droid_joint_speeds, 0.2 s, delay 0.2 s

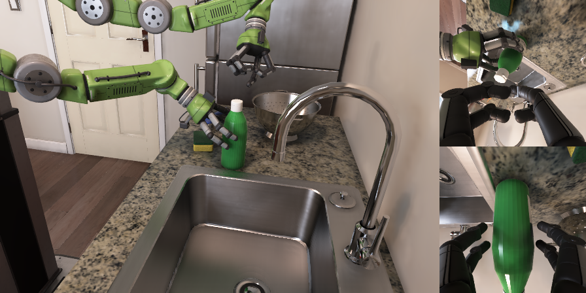R joints -40 7 51 34 122 62 127, 660 115 275, 81 0 -59, 0 100 0, 84, tips 18 -51 147, 18 50 147, -18 50 147, -18 -50 147. L joints 10 57 15 36 90 -141 -93, 692 169 414, 1 -56 -83, 85 44 -28, 0, tips 0 0 147, 18 -11 108, -18 -11 108, -18 11 108. Torso joints 833. Camera 770 -736 671, -15 88 -46, 98 19 4

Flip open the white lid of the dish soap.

[0.00, 0.01, -0.01, -0.01, 0.00, -0.01, 0.00, 0.52, 0.000, 0.030, 0.000, 0.000, -0.037, 0.000, 0.000, -0.037, 0.000, 0.000, 0.039, 0.000, 0.00, 0.02, -0.02, -0.01, -0.02, 0.02, -0.02, 1.00, 0.000, 0.000, 0.000, 0.000, 0.000, 0.000, 0.000, 0.000, 0.000, 0.000, 0.000, 0.000, 0.000]
